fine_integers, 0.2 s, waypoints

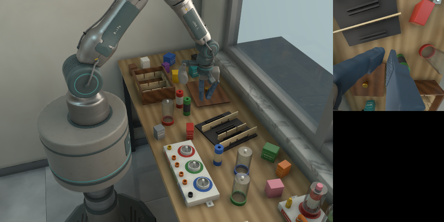R 506 161 136, -1 0 -100, -100 9 1, 10. Base. Camera 249 -1014 1000, 6 78 -62, 100 -9 -1
50603,16131,13629,21168,-23139,-95,1000,0,0,0

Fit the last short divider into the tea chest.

53798,12621,13691,17396,-26082,85,1000,18,-17,-1
